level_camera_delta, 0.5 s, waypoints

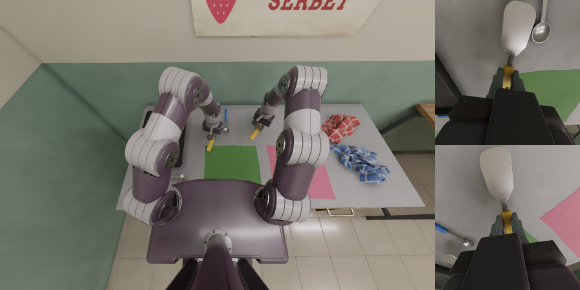R 242 701 483, -1 100 1, 81 1 -59, 21. L -24 700 426, 0 100 1, 96 0 -29, 21. Base. Head 0 62. Camera 1559, 0 88 47, 100 0 0

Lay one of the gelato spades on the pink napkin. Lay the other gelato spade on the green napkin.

R609504391500548499480 L553503421500564500479 B500500500
